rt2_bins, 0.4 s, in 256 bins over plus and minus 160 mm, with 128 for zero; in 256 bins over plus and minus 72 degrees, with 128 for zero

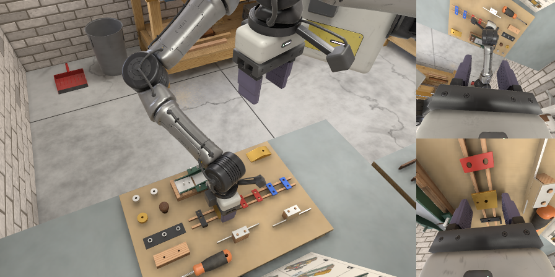R 450 -50 52, 0 0 -100, 57 82 0, 59. L 439 -1 502, 0 0 -100, 93 -36 0, 52. Base. Camera 807 115 808, -56 -33 -76, -52 86 0

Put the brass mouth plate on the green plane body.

0 128 128 121 128 128 128 107 128 128 128 128 128 128 114 128 128 128
